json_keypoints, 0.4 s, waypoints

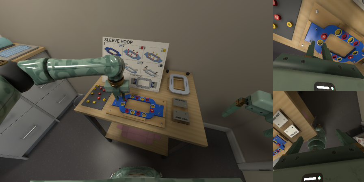R 290 -389 157, 0 0 -100, -59 -81 0, 110. L 469 85 67, 1 0 -100, 0 -100 0, 24. Base. Head -1 48. Camera 164 -1 473, 66 -1 -75, -1 -100 0
{"right": {"points": [289.3, -389.0, 277.2, 328.1, -336.3, 157.4, 251.5, -441.4, 157.0]}, "left": {"points": [468.4, 85.8, 187.3, 468.9, 63.1, 67.4, 469.0, 107.6, 67.3]}, "base": [0.0, 0.0, 0.000], "head": [-0.009, 0.846]}

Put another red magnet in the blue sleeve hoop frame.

{"right": {"points": [289.3, -389.0, 277.1, 328.0, -336.5, 157.3, 251.4, -441.5, 157.0]}, "left": {"points": [512.6, 227.7, 176.7, 513.1, 205.7, 56.6, 513.2, 250.2, 56.7]}}
